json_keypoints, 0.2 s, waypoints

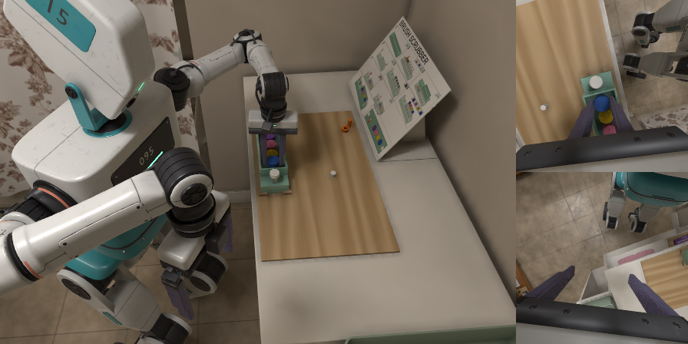R 400 -184 284, 0 0 -100, 0 100 0, 128. L 313 308 82, 0 0 -100, -93 -38 0, 36. Base. Camera 641 -458 926, -30 61 -73, 91 42 -2
{"right": {"points": [400.2, -183.8, 404.2, 400.0, -257.7, 284.1, 400.3, -109.7, 284.3]}, "left": {"points": [312.9, 308.3, 202.3, 287.0, 297.9, 82.3, 338.5, 318.9, 82.3]}, "base": [0.0, 0.0, 0.000]}

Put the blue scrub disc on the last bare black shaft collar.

{"left": {"points": [313.9, 308.1, 199.3, 292.6, 299.5, 79.3, 334.8, 316.7, 79.3]}, "base": [-0.1, 0.0, 0.000]}
